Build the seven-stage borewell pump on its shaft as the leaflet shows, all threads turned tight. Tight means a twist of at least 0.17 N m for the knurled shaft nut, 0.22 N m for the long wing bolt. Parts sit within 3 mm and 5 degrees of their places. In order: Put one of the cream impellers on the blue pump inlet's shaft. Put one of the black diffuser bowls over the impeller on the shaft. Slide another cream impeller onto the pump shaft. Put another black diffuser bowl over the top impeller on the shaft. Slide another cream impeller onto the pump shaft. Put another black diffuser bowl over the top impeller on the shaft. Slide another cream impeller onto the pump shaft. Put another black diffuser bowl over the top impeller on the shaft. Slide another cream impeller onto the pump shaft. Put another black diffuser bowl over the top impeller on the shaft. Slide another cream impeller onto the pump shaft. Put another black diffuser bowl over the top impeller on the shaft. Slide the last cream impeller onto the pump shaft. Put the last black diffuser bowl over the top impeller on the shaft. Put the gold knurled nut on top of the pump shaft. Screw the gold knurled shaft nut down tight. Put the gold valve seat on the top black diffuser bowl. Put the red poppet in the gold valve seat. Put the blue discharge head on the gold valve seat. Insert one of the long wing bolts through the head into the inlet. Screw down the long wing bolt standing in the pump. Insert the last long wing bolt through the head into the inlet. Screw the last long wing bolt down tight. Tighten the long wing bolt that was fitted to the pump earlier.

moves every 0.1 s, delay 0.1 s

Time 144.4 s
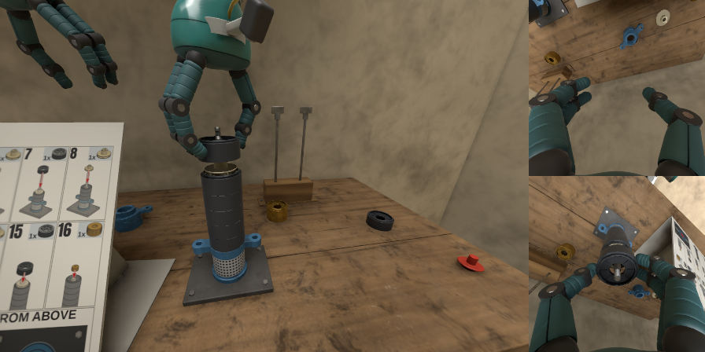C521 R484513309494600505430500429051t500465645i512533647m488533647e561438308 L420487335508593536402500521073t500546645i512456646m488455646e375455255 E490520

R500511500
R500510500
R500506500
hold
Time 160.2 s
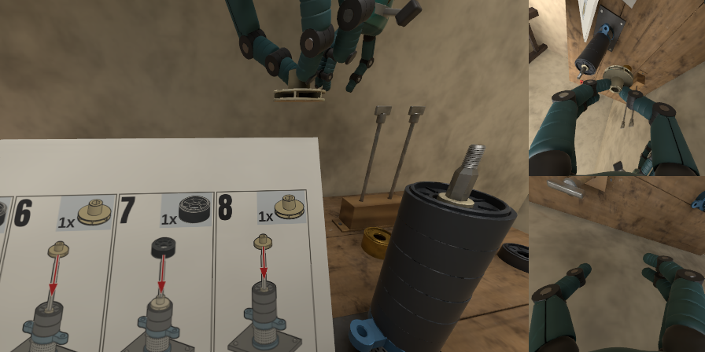C521 R538487356480593531415500447073t500454645i512544647m488544647e609437288 L506491294549586511448519584018t500511645i512485644m488467646e406433274 E490520

B484474500
B481470501
B479468501
B479468501
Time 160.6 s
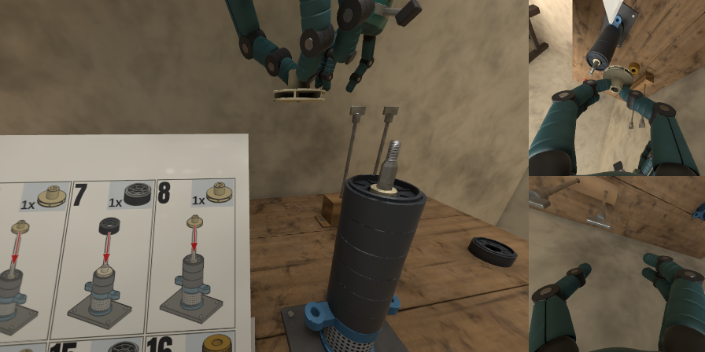C521 R538487356480593532415500447073t500454645i512544647m488544647e610437288 L506491294549586511448519584018t500511645i512485644m488467646e406433274 E490520

B480469500
B482472500
B485476500
B489482500
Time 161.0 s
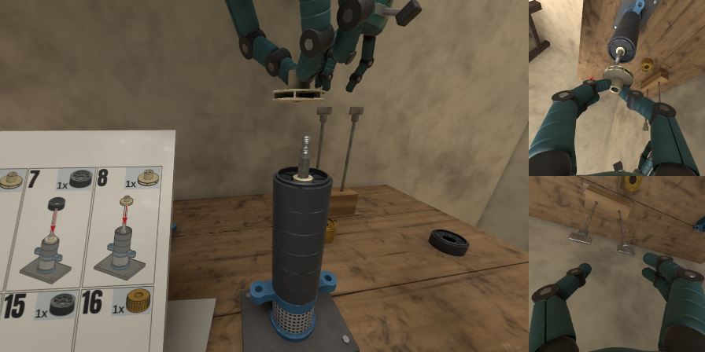C521 R538487356480593532415500447073t500454645i512544647m488544647e608437289 L506491294549587511448518584018t500511645i512485644m488467646e404433275 E490520

B493489500
hold
hold
hold
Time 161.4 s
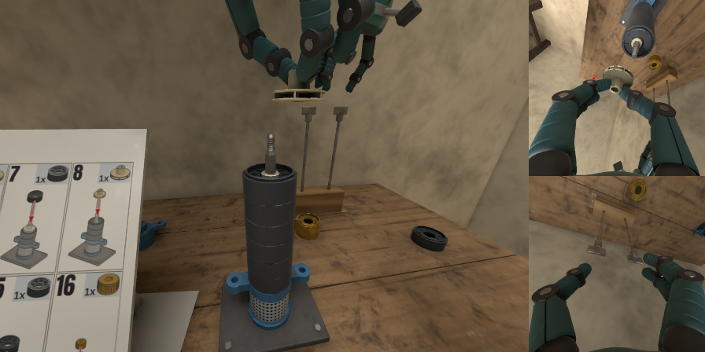C521 R538487356480593532415500447073t500454645i512544647m488544647e607437289 L506491294549587511448518584018t500511645i512485644m488467646e404433275 E490520

hold
hold
R498501491500508500500 L493503501500497500500
R494503483500516500500 L486507503500494501500
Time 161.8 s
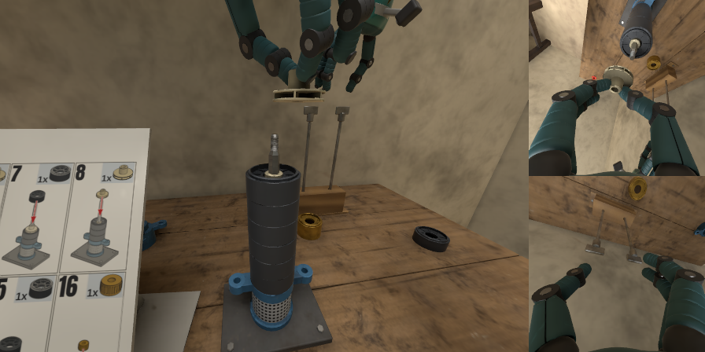C521 R538487355481593532414500449073t500454645i512544647m488544647e608437289 L506491294549587511448518583018t500511645i512485644m488467646e403433274 E490520

R492504479500518500500 L487511502500493501500
R495505479500518501500 L493514501500494500500
R499508481500518501500 L498516501500497500500
R502510483500518501500 L500514501
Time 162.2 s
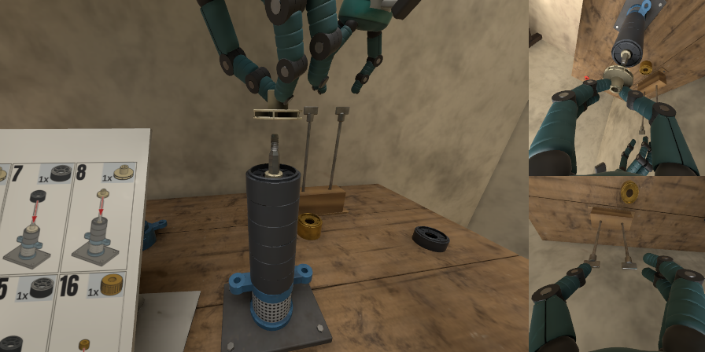C521 R536489347489593536405500470073t500454645i512544647m488544647e608436288 L501496295547587515441518578018t500511645i512485644m488467646e401434273 E490520

R506512486500519500500 L500513500
R509514488500519500500 L500513499
R511515490500518500500e501500499 L500512500
R512515492500518501500e501500499 L500512501e502502501
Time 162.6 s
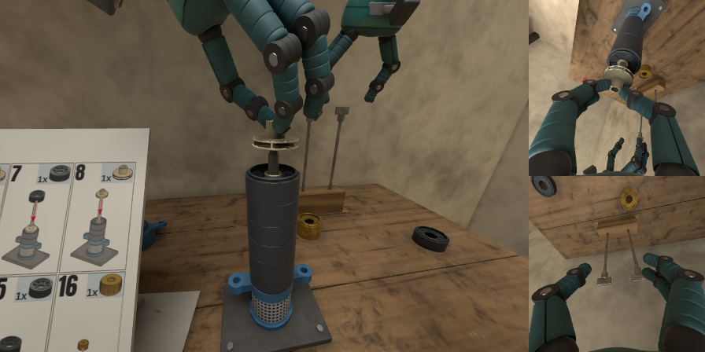C521 R540495340500592539400499502073t500454645i512544647m488544647e609436288 L501503295547587516440518578018t500511645i512485644m488467646e402438275 E490520

R513514494500518501500e500501500 L500512500e502502502
R514515494500518500500 L500511500
R514516495500518500500 L500512500
R513515496500519501500 L500511500
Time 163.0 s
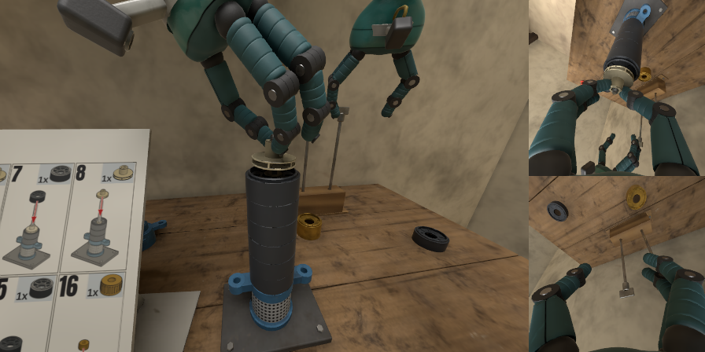C521 R545500338509592538403499526073t500454645i512544647m488544647e609437288 L501507295547587516440518578018t500511645i512486644m488467646e402439275 E490520

R514514496500519501500 L501504500500506500500
R514515496500518500500 L501500500500512500500
R515515497500518500500 L501500501500514500500
R514514497500518500500 L501500501500513500500
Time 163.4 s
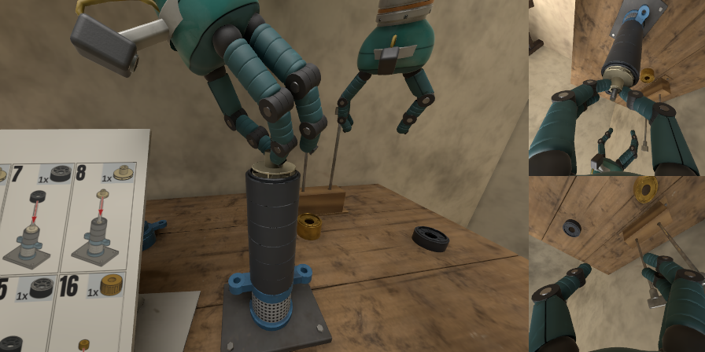C521 R552508335520592534417498555073t500454645i512544647m488544647e609440289 L501509295549587510450518584018t500511645i512485644m488467646e401442276 E490520

R515514497500518500500 L501500500500508500500
R515515497500518501500
R515514497500518501500
R515514497501518500500e500503501
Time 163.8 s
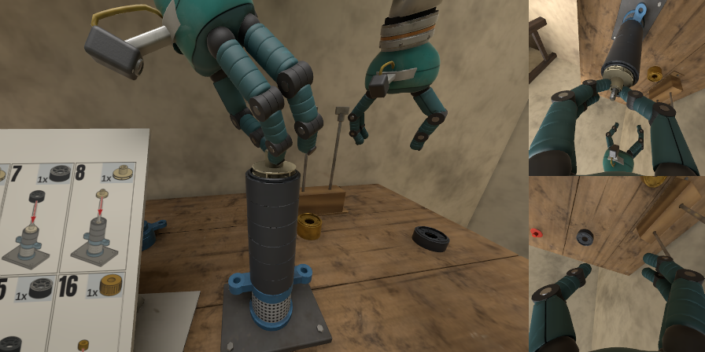C521 R558513334527592528432497574073t500454645i512544647m488544647e610442289 L501509295549587506458518589018t500511645i512485644m488467646e401443276 E490520

R515514498501518500500e498502502
R515514498500518500500
R515515498500518501500
R515515498500518501500
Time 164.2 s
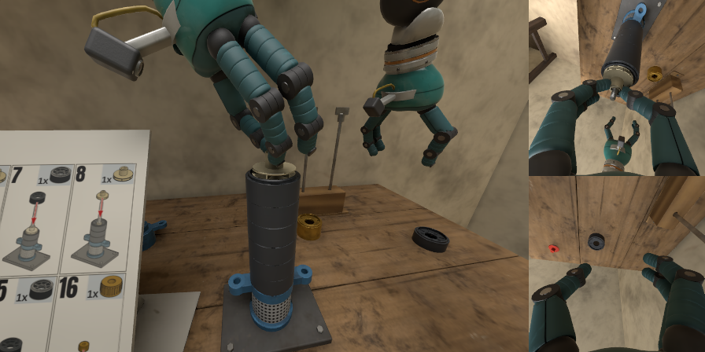C521 R566521333535592520459496591073t500454645i512544647m488544647e610444290 L501509295549587506458518589018t500511645i512485644m488467646e401443276 E490520

R515514498500518500500
R515514498500518500500
R515514498501518500500
R516514498501519501500
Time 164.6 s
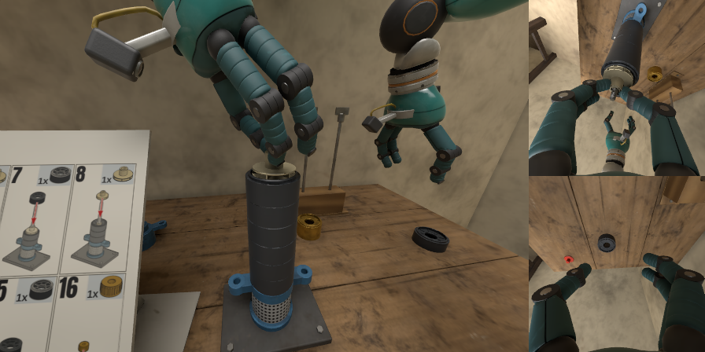C521 R572526332538592511482496598073t500454645i512544647m488544647e611447290 L501509295549587506458518589018t500511645i512485644m488467646e401443276 E490520

R515514498500518501500
R515515498500518500500
R515515498500518500500
R515514498501518501500e503502499
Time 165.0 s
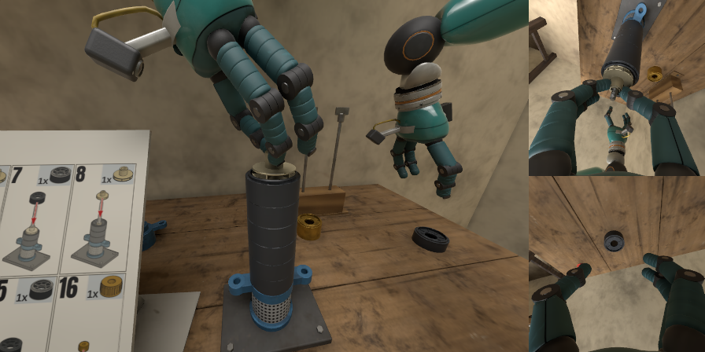C521 R579534330539592499514495599073t500454645i512544647m488544647e612451290 L501509295549587506458518589018t500511645i512485644m488467646e401443276 E490520

R515514498501518501500
R514515498500518500500
R515515498500518500500
R515515498500518501500
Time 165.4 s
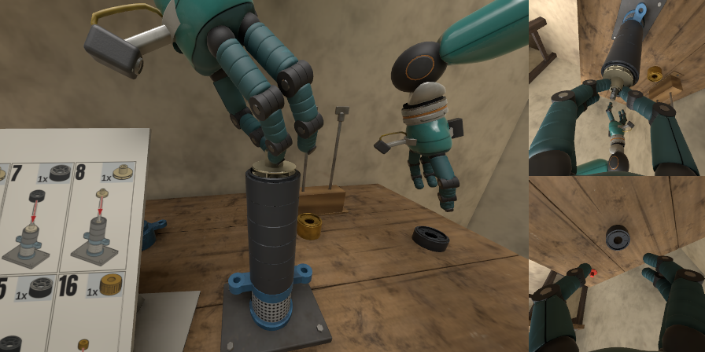C521 R586540329537592489541495591073t500454645i512544647m488544647e613452290 L501508295549587506458518589018t500511645i512485644m488467646e401443277 E490520

R514516498501518501500
R513517498501517500500
R510518499500514500500
R505519500500510500500
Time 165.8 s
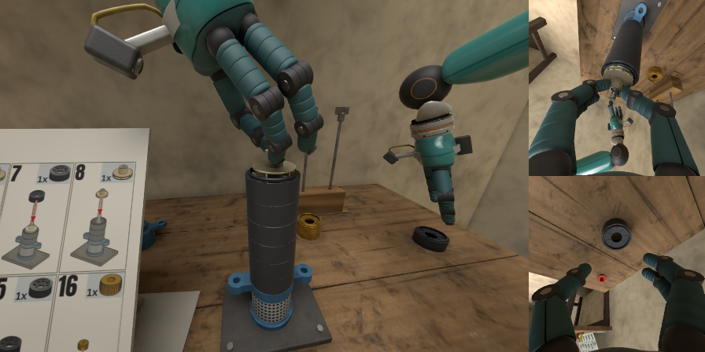C521 R592547328532593480564494577073t500454645i512544647m488544647e614456290 L501508295549587506458518589018t500511645i512485644m488467646e401443277 E490520

R502512500500505500500
hold
R500500500
hold
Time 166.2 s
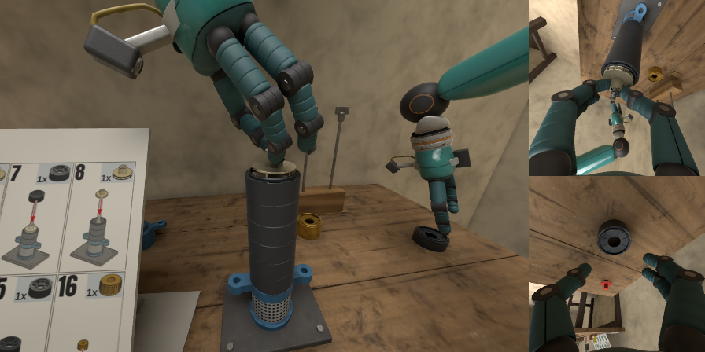C521 R593551328531593478569494572073t500454645i512544647m488544647e614458290 L501508295549587506458518589018t500511645i512485644m488467646e401443277 E490520

R500501500
R498508501
R496516502
R497521501
R499522501e493509507
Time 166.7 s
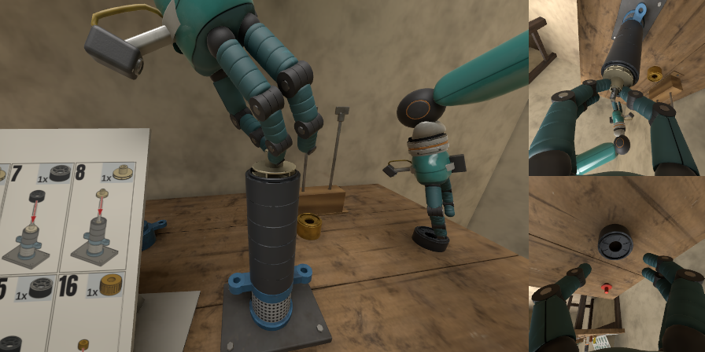C521 R592555329531593478569494573073t500454645i512544647m488544647e612460292 L501509295549587506458518589018t500511645i512485644m488467646e401443277 E490520

R499520500e494506505
R499515500
R500509500
hold
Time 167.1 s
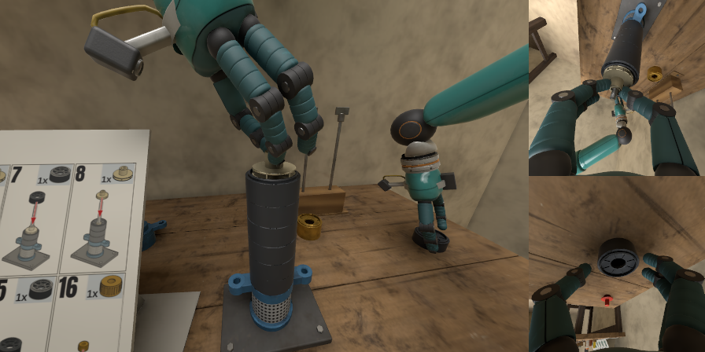C521 R591564329531593478569494573073t500454645i512544647m488544647e609464294 L501509295549587506458518589018t500511645i512485644m488467646e401443276 E490520

hold
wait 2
Rt500510500i500491500m500505500
Rt500510501i500493501
Rt500510501i500496502
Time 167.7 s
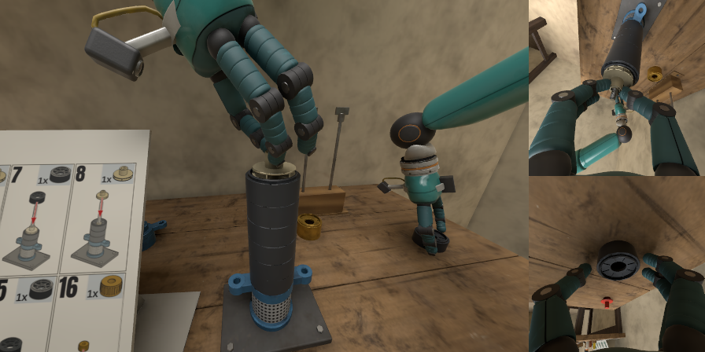C521 R591564329531593478569494573071t500456645i512543647m488545647e609464294 L501509295549587506458518589018t500511645i512485644m488467646e401443276 E490520

Rt500509501i500496502
Rt500510501i500495502
Rt500510500i500493501
Rt500511499i500492501
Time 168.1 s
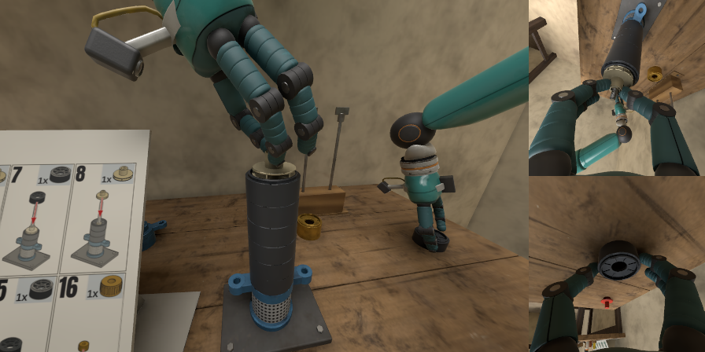C521 R591564329531593478569494573058t500469647i512538649m488549647e609464294 L501509295549587506458518589018t500511645i512485644m488467646e401443276 E490520

Ri500490500
R501501500500501500500
Rt500507499i500488499
hold
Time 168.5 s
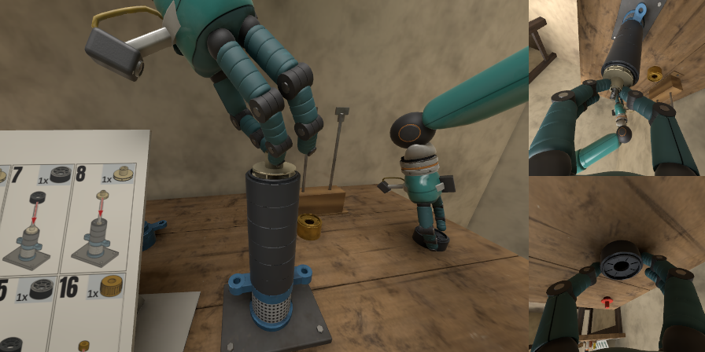C521 R591564329531593478569494572056t500471647i512540650m488549647e609464294 L501509295549587506458518589018t500511645i512485644m488467646e401443276 E490520

hold
R499488499 Lt500496498i500506498
R497474498 L501500500t500499500i500501500
R489463496500504501500 L501499500t500502500i500499500m500498500
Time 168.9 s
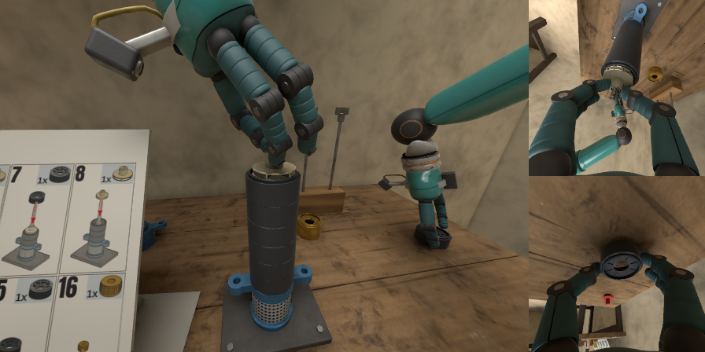C521 R591559328531593478569494572056t500471648i512540650m488549647e611461293 L501509295549587506458518589019t500512645i512484644m488467646e401443276 E490520

R479458492500509500500 L501499500t500503500i500497500m500497500
R472458489500512500500 Lt500504500i500496500m500495500
R468460486500512500500e498483499 Lt500512500i500491501m500492500
R466462485499512500500e494483502 Lt500523500i500482502m500484500
